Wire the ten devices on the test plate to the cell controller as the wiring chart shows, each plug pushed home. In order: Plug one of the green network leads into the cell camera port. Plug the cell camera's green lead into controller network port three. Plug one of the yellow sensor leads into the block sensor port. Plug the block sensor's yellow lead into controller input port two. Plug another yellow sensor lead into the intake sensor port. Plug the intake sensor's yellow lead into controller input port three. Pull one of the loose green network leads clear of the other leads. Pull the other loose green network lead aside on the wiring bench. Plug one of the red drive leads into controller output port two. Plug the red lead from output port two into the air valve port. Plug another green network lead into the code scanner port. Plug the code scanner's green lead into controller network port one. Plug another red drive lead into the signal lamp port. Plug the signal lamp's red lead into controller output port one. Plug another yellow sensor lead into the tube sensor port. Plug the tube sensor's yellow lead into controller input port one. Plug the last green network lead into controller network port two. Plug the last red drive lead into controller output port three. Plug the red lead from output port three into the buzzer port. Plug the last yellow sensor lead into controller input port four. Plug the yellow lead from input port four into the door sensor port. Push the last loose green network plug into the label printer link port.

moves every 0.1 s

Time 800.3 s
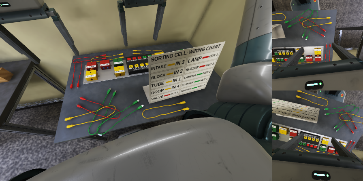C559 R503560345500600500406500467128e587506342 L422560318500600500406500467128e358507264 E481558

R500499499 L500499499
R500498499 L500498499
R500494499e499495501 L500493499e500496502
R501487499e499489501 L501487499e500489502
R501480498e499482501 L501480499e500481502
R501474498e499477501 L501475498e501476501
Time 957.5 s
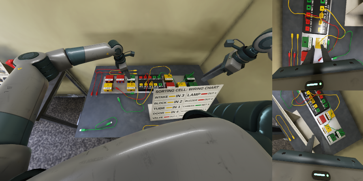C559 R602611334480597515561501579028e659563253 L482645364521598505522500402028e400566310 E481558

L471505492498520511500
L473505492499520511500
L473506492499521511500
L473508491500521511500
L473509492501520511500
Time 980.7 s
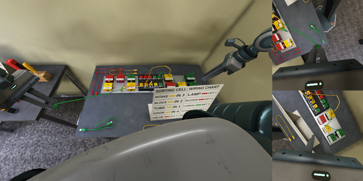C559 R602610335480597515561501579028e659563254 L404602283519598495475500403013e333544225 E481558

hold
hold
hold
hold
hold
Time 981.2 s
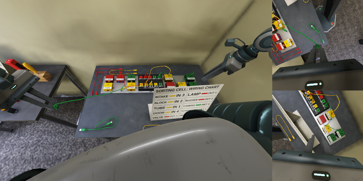C559 R602610335480597515561501579028e659563254 L404602283519598495475500403013e333544225 E481558

hold
L495496491500500499500
L490492483500500497500
L486489476499500495500
L485488474498500493500
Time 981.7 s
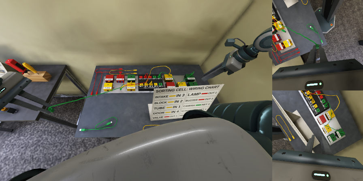C559 R602610334480597515561501579028e659563254 L401600278523597494475500403013e333544218 E481558

L485488473498500493500
L486489476498500495500
L490492483499500497500
hold
L498498496
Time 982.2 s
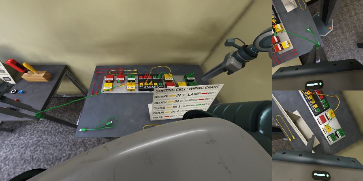C559 R602610335480597515561501579028e659563254 L396596271529596493475500403013e333545205 E481558

hold
hold
hold
hold
hold
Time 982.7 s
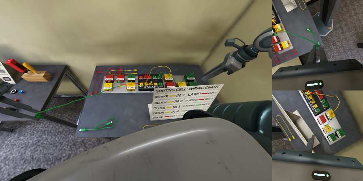C559 R602610335480597515561501579028e659563254 L396596271529596493475500403013e333545205 E481558

hold
hold
hold
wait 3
L499499498
L498498496
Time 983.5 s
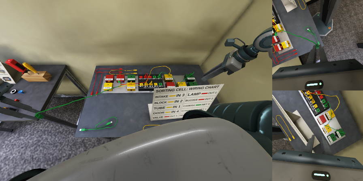C559 R602610335480597515561501579028e659563254 L396596271528596493475500403013e333545205 E481558

L497497494
L497497493
L497497492
L496496493
L496496493
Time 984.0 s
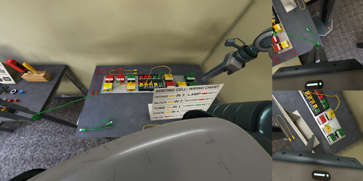C559 R602610335480597515561501579028e659563254 L395595269528596493476500403013e333546202 E481558

L496496493
L497497493500500499500
L497497492
L496497492500500498500
L496496492
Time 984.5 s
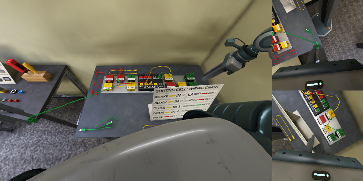C559 R602610335480597515561501579028e659563254 L394594266530595493476500403013e333546198 E481558

L496496493499500498500
L496496493
L496497493
L496497493500500499500
L497497493500500498500
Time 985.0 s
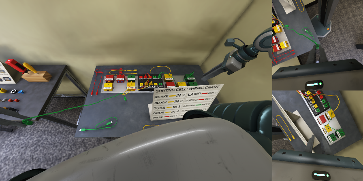C559 R602610335480597515561501579028e660563254 L392593264531595492476500403013e334546195 E481558

L497497493
L497497493499500498500
L497497493
L496496493499500498500
L496496493
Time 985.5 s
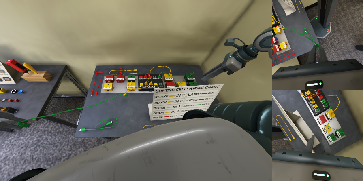C559 R602610335480597515561501579028e659563254 L391592261534594491476500403013e335547191 E481558

L496497493500500498500
L497497493
L497497493500500498500
L497497493
L497497493
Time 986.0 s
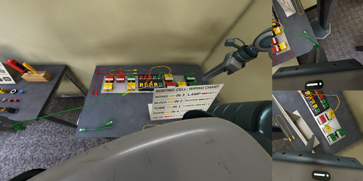C559 R602610335480597515561501579028e659563254 L389591259536593491476500403013e335547187 E481558

L497497493499500499500
L496496493499500498500
L496496493
L496497493500501498500
L497497493
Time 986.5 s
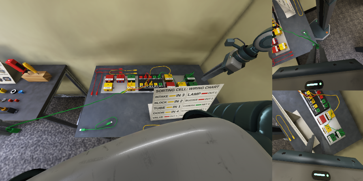C559 R602610335480597515561501579028e660563254 L387590256538592490476500403013e336548184 E481558

L497497493500500498500
L497497493
L497497493499500498500
L497497493
L496496493
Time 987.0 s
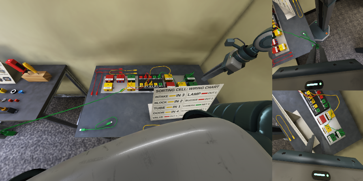C559 R602610335480597515561501579028e659563254 L386589254541591490475500403013e337548182 E481558

L496496493500500499500
L497496493
L497497493500500499500
L497497493
L496497493
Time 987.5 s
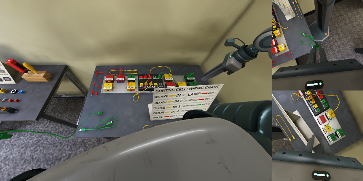C559 R602610335480597515561500579028e660563255 L385587252542590490475500403013e338549179 E481558

L497497493
L497497493
L497497493
hold
hold
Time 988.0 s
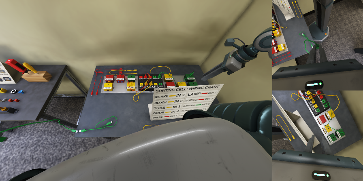C559 R602610335480597515561501579028e660563255 L383587249542590490476500403013e339549176 E481558

hold
hold
hold
hold
hold
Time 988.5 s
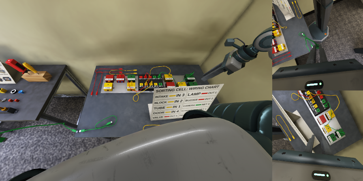C559 R602610335480597515561501579028e660563255 L383586249542590489475500403013e339549176 E481558

hold
hold
hold
hold
hold
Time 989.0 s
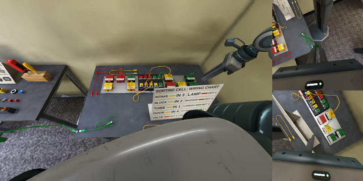C559 R602610335480597515561501579028e660563255 L383586249542590489475500403013e339549176 E481558

hold
L498490509501501502500
L495481520501502505500
L493471533502503508500
L492466542503503510500e488481555
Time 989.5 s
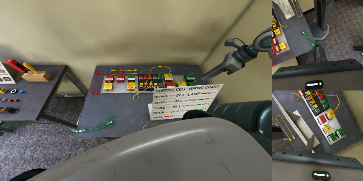C559 R602610335480597515561500579028e660563255 L382581255537592490474500404013e336547185 E481558

L493464547503504511500e489478560
L495465550504504511500e493474563
L497468552504504511500
L500471554504503510500
L503476556503502508500
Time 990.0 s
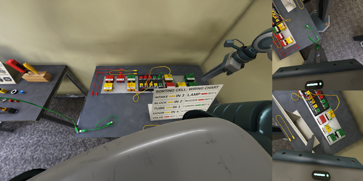C559 R602611335480597515561500579028e660563254 L379568276522597492468500405013e333538211 E481558

L506480557503501507500
L510486559502501505500e510476556
L513491559502501505500e514472554
L517496558502500504500e516476552
L521500556503500504500e517484552
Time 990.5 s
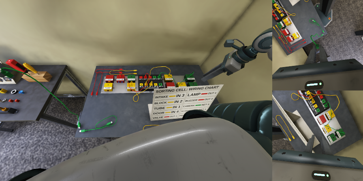C559 R602611334480597515561500579028e660563254 L383562302514599494467499406013e338528236 E481558

L525506554503499504500e518490551
L529510552e520493551
L533515549e521496549
L537517546501498500500
L540520542501497498500
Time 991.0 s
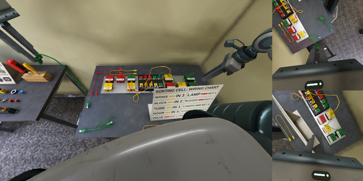C559 R602611334480597515561500579028e659563253 L396567324511599495468499405013e346524258 E481558

L543523538500496497500
L544525535500496497500
L545526533500496497500
L546527531500497497500
L546528529500497497500e526511536
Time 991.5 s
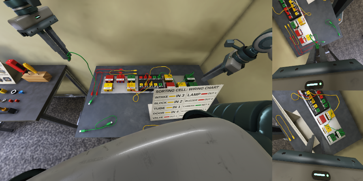C559 R602611334480597515561501579028e659563253 L415577340514599495473499404013e357528276 E481558

L547528529500496496500e527510534
L547527529501496496500e528511533
L547527529501496496500
L546527529501496497500
L546529528500496497500e534524534
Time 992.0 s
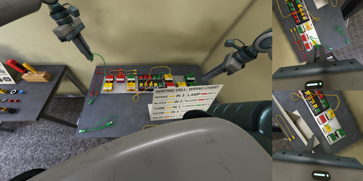C559 R602611334480597515561501579028e659563253 L435589353519598495479500402013e369533290 E481558

L546530528500497497500e536525533
L545531528500496496500e536525530
L545531528500496495500e536524527
L544532528500495494500
L543533528500494492500
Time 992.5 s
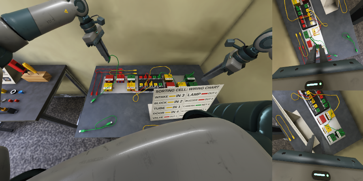C559 R602611334480597515561501579028e659563253 L455603366525597495484499401013e384543303 E481558

L542536528500493491500
L541537528500493489500
L540539527500493489500
L538541526501493488500
L535544523501493488500
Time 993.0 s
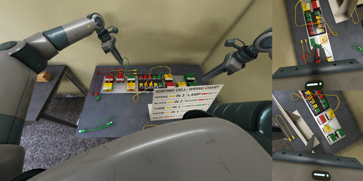C559 R602611334480597515561501579028e659563253 L472619378539592496494499400013e398557310 E481558

L532547521501493488500
L527551518501494489500
L521554515501496490500
L514556510501497491500
L509556506501498492500
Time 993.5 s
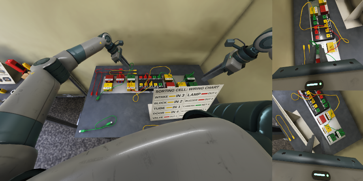C559 R602611334480597515561501579028e659563253 L484641386554584500501499400013e408575311 E481558

L503550502501499494500
L501539499501500496500
L499523499
hold
hold
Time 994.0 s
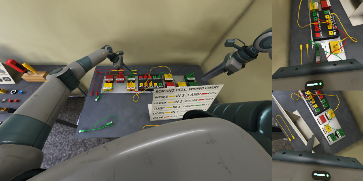C559 R602611334480597515561501579028e659563253 L485657387558581501501500400013e413586309 E481558

hold
hold
hold
hold
hold
L500497498
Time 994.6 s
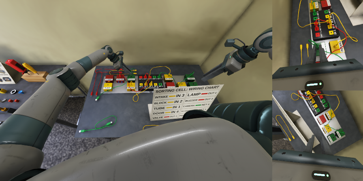C559 R602611334480597515561501579028e659563253 L485657387558581501501500400013e413586309 E481558

hold
hold
L499499499
hold
hold
L499500498500500499500
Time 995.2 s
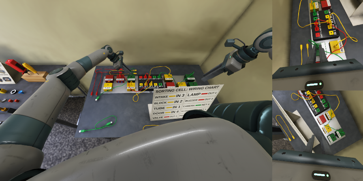C559 R602611334480597515561501579028e659563253 L485657387558581501501500400013e413586309 E481558

L499506500500499498500
L499513501500499496500
L499519501
L500520500
L500519499
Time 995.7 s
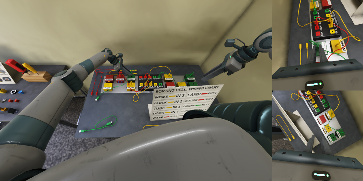C559 R602611334480597515561501579028e659563253 L485663388561579501502499400013e417589309 E481558

L499516499
L499517498
L499517498
hold
hold
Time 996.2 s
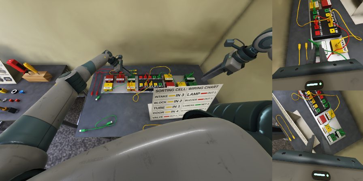C558 R602611335480597515561500579028e659563255 L485665389563577501501500400013e420591310 E481558

hold
hold
L499514500
L499513500
hold
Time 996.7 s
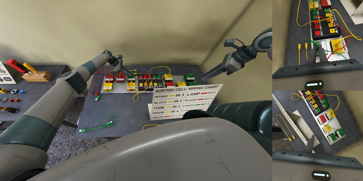C558 R602611335480597515561500579028e659563255 L485664389563577500501499400013e420591310 E481558

hold
hold
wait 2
L499511500
L499508498
L499506498
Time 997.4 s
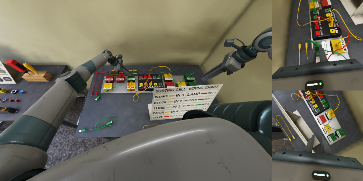C559 R602611335480597515561500579028e659563255 L485664389563578501502499400013e419591310 E481558

L499505497
L498504498
hold
L499503499501499501500
hold
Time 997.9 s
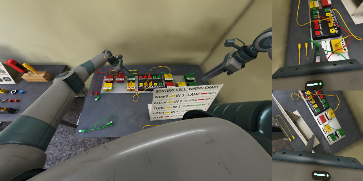C559 R602611334480597515561501579028e659563254 L485664388562578501502500400013e417591309 E481558

L499503500
L497503501
L498504501
L500503501
L501503498
